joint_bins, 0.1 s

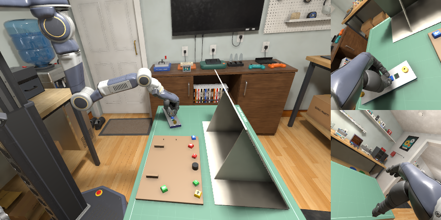R joints 59 96 -135 128 -23 -74 127, 485 -237 250, 64 -5 -77, 76 -6 64, 96, tips 15 -12 123, 21 106 124, 4 106 125, -13 107 122, -28 104 102. L joints 45 4 -17 98 -7 -65 13, 433 409 41, 0 0 -100, -77 -64 0, 0, tips 15 -37 124, 16 -56 126, 6 -44 74, -10 -40 66, -21 -39 60. Torso joints 689. Base. Camera 734 -234 471, -40 77 -49, 90 43 -7

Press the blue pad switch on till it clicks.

128 128 128 128 128 128 128 255 128 128 128 128 128 128 128 128 128 128 128 128 128 128 128 128 128 128 126 128 130 128 0 128 128 128 128 128 128 128 128 128 128 128 128 128 128 128 128 128 128 128
